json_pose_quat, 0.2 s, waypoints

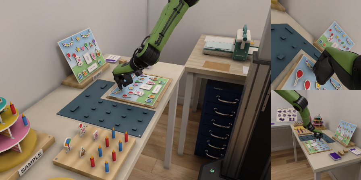R 143 -638 24, -14 -14 -98, -1 -99 14, 0, tips 21 44 80, 17 47 124, 6 43 75, -10 40 66. Base. Camera 917 -229 522, -79 -35 -51, -40 92 -1
{"arm": {"position": [0.143, -0.638, 0.024], "rotation": [0.072, 0.995, -0.010, -0.071], "gripper": 0.000, "thumb": [0.021, 0.044, 0.080], "index": [0.017, 0.047, 0.124], "middle": [0.006, 0.043, 0.075], "ring": [-0.010, 0.040, 0.066]}, "base": [0.000, 0.000, 0.000]}

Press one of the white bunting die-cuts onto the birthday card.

{"arm": {"position": [0.143, -0.639, 0.023], "thumb": [0.021, 0.044, 0.081], "index": [0.017, 0.048, 0.125]}}
